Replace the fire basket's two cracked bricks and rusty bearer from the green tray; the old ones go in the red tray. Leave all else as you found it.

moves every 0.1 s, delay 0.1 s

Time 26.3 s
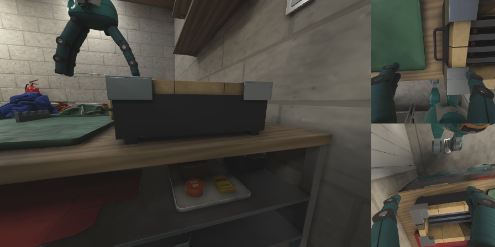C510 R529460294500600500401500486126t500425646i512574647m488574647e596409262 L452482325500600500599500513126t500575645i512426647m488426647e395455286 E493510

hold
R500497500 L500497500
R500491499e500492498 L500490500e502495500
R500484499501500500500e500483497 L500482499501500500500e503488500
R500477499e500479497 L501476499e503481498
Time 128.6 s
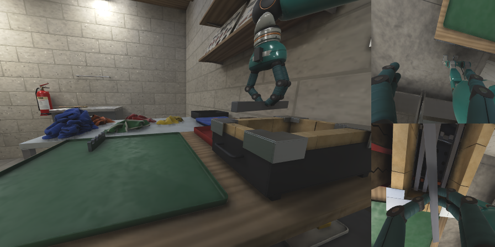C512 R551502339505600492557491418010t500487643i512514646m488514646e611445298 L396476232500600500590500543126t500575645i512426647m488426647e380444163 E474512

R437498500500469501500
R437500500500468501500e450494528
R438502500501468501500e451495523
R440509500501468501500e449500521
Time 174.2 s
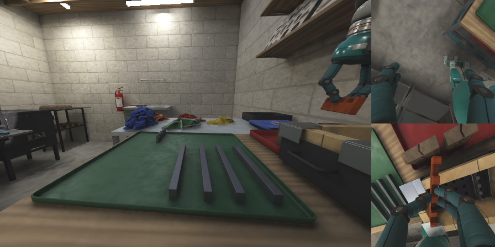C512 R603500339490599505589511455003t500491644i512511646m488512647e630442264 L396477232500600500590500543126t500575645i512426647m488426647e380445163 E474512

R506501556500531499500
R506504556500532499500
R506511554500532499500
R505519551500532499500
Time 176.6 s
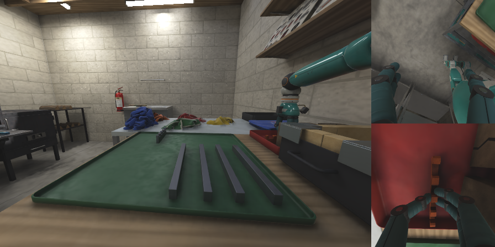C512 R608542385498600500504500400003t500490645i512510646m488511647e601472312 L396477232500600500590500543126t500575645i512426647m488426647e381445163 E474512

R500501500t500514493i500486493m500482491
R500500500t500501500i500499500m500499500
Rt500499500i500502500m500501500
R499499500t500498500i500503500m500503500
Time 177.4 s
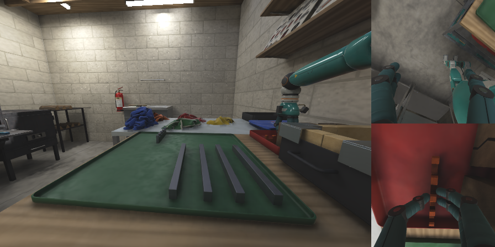C512 R608541385498600500504500400014t500484645i512515646m488516647e601471312 L396477232500600500590500543126t500575645i512426647m488426647e381445163 E474512

R501462499500491500500t500496500
R502452498500483500500
R504448494500474499500t500501501
R509450489500467499500
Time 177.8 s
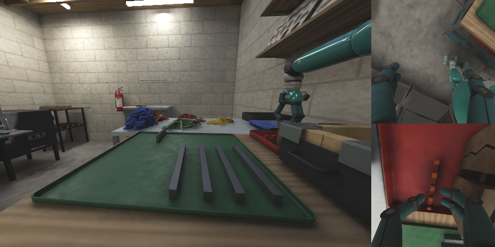C512 R609525385498600500518500402029t500476645i512522646m488522646e603464310 L396477232500600500590500543126t500575645i512426647m488426647e381445163 E474512

R517459481500465499500
R522471475501468500500
R519489479501477500500
R512505488500487500500
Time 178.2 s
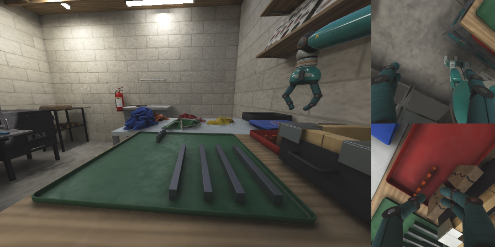C512 R616507377500600501563501423029t500477646i512522646m488522646e611456302 L396477232500600500590500543126t500575645i512426647m488426647e381445163 E474512

R505508495499494500500
hold
hold
hold
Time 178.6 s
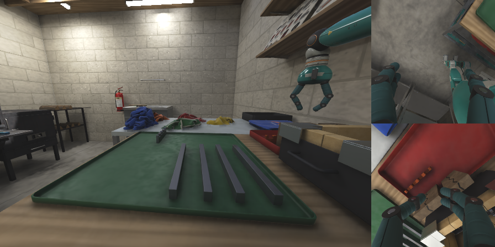C512 R619508374500600501573501431028t500477646i512522646m488522646e614455299 L396477232500600500590500543126t500575645i512426647m488426647e381445163 E474512

B500500503
B501501511
B503502523
B504504535
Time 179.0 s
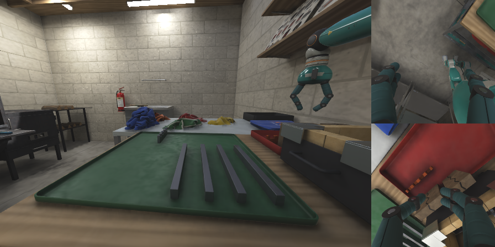C512 R619508374500600501572501431028t500477646i512522646m488522646e614455299 L396477232500600500590500543126t500575645i512426647m488426647e380445163 E474512

B505505546
B506506555
B506506562
B507507568
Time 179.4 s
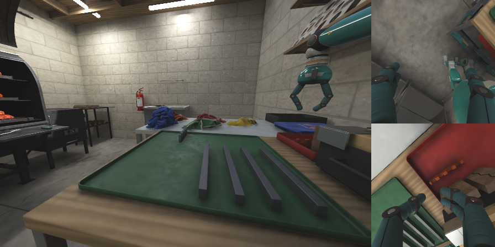C512 R619508374500600500572501431028t500477646i512522646m488522646e614455299 L396477232500600500590500543126t500575645i512426647m488426647e381445163 E474512

B508508573
B508508576
B507508575
B507508573
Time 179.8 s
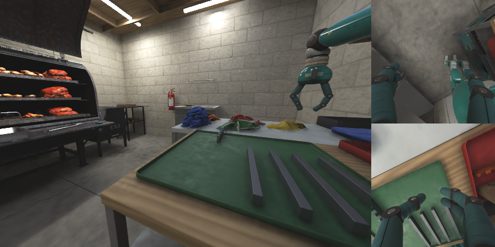C512 R619508374500600500572500431028t500477646i512522646m488522646e614455299 L396477232500600500590500543126t500575645i512426647m488426647e381445163 E474512

B507507569
B507506563
B506505556
B505505547
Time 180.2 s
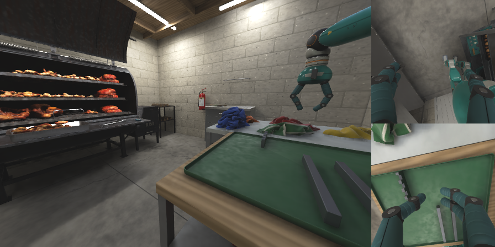C512 R619508374500600500572500431028t500477646i512522646m488522646e614455299 L396477232500600500590500543126t500575645i512426647m488426647e381445163 E474512

B504504537
B503503525
B501501513
hold
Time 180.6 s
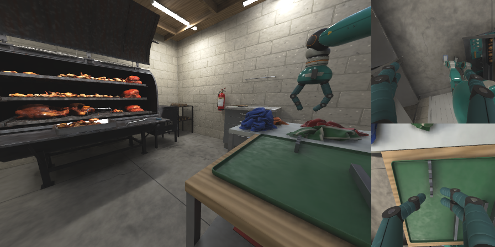C512 R619508374500600500572500431028t500477646i512522646m488522646e614455299 L396477232500600500590500543126t500575645i512426647m488426647e381445163 E474512

hold
hold
hold
hold
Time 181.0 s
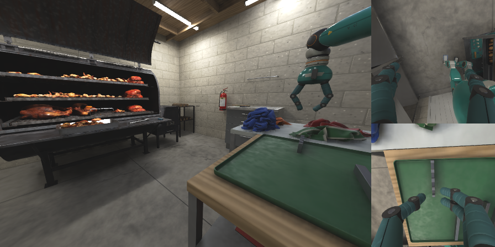C512 R619508374500600501572501431028t500477646i512522646m488522646e614455299 L396477232500600500590500543126t500575645i512426647m488426647e380445163 E474512

hold
hold
R500509500t500499500i500502500m500501500
R500520500
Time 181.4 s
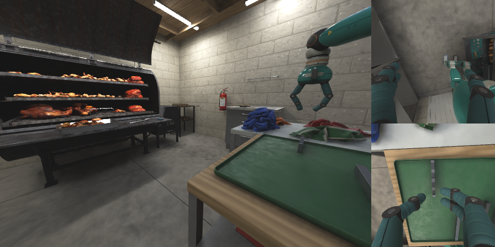C512 R619509374500600501572501431029t500477646i512522646m488522646e614455299 L396477232500600500590500543126t500575645i512426647m488426647e381445163 E474512

R501532501500501500500i500501500
R501540501
R502545501
R502545501
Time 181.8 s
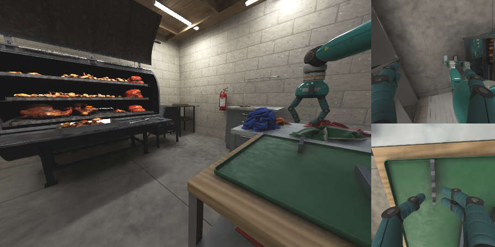C512 R619524374500600500572500430031t500476646i512523646m488523646e615458299 L396477232500600500590500543126t500575645i512426647m488426647e381445163 E474512

R501539500500501500500
R500532500
R500524500
R500517500
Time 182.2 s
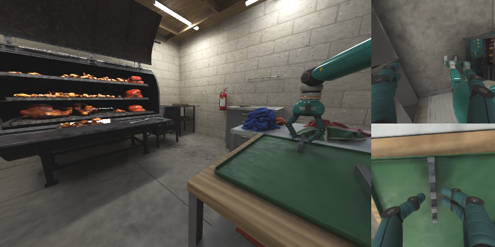C512 R619540374500600500571500430031t500476646i512523646m488523646e614464301 L396477232500600500590500543126t500575645i512426647m488426647e381445163 E474512

R500509500
hold
hold
Rt500505500i500496500m500496500
hold
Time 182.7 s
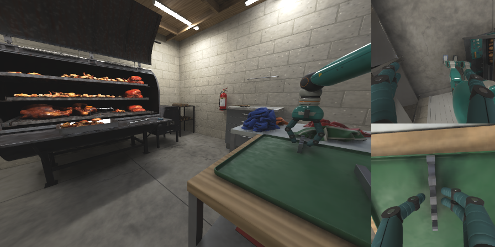C512 R619544374500600500571500430030t500476646i512523646m488523646e614466302 L396477232500600500590500543126t500575645i512426647m488426647e381445163 E474512

Rt500506500i500496500m500495500
Rt500505500i500496500m500495500
Rt500505500i500496500m500495500
Rt500505500i500496500m500495500
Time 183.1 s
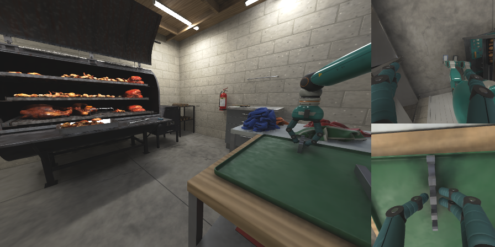C512 R619544374500600500571500430018t500483646i512518646m488517646e614466302 L396477232500600500590500543126t500575645i512426647m488426647e381445163 E474512

Rt500505500i500496500m500495500
Rt500505500i500496500m500495500
Rt500501500i500496500m500495500
Ri500495500m500500499
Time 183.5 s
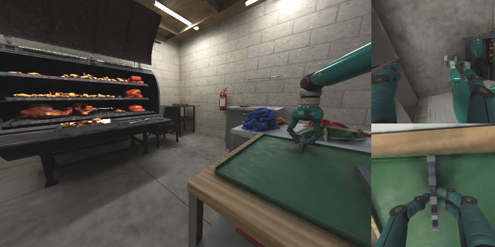C512 R620543374500600500571500430009t500487646i512513647m488513647e614466302 L396477232500600500590500543126t500575645i512426647m488426647e381445163 E474512

Rt500508497i500496499m500495498
Rt500522489i500487494m500485493
Rt500532480i500478488m500476488
Rt500534478i500475486m500473486
Rt500532479
hold
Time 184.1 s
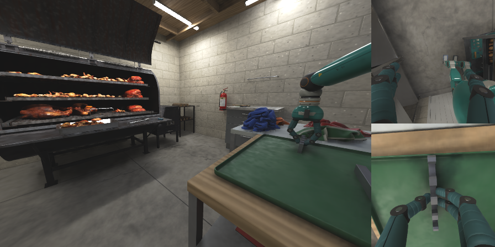C512 R619544374500600500571500430005t500490645i512512646m488512646e614466302 L396477232500600500590500543126t500575645i512426647m488426647e381445163 E474512

hold
R500494500
R500487500
R500478500
R499470499501498500500
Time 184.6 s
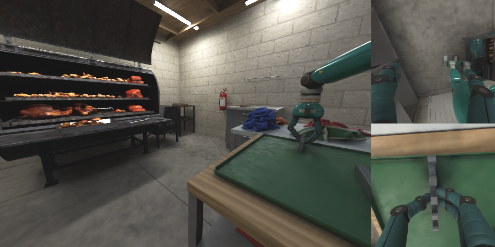C512 R619540374500600500571500430005t500490645i512512646m488512646e614465301 L396477232500600500590500543126t500575645i512426647m488426647e380445163 E474512

R495460497501493500500
R491451495500488501500
R483449490500485501500
R474451485500482501500
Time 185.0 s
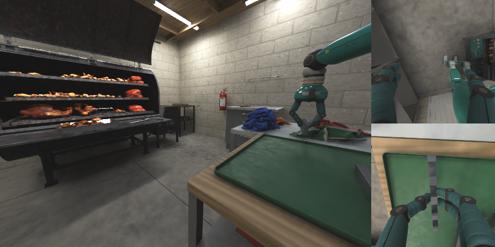C512 R617522372499600501580502440005t500490645i512512646m488512646e616458298 L396477232500600500590500543126t500575645i512426647m488426647e380445163 E474512

R465458481500480502500
R459466477500479502500
R455474474500478502500
R453480474500477502500
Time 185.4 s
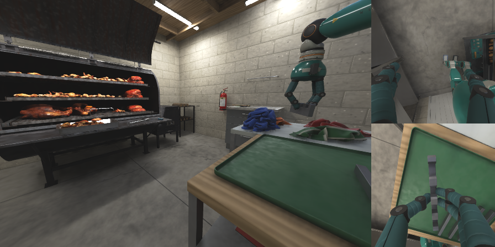C512 R601505363497600502594503467005t500490645i512512646m488512646e620451290 L396477232500600500590500543126t500575645i512426647m488426647e380445163 E474512

R451486472500477502500
R449490472500478502500
R449494472499480502500
R450497472499481502500
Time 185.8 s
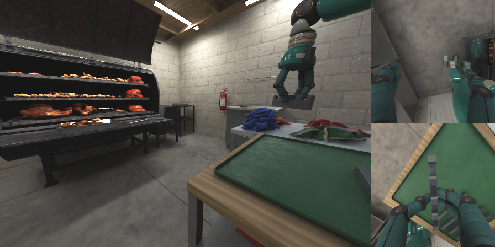C512 R579500350495600501600505501005t500490645i512512646m488512646e622448287 L396477232500600500590500543126t500575645i512426647m488426647e380445163 E474512

R453503474499483502500
R460508478499487502500
R474512486499491502500
R488513493499495501500
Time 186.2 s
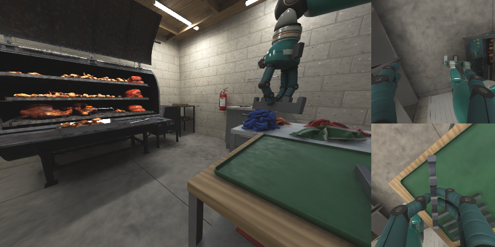C512 R561502340493600499597507524005t500490645i512512646m488512646e620449290 L396477232500600500590500543126t500575645i512426647m488426647e381445163 E474512

R497508498
Rt500531480i500474486
hold
hold
B500500498
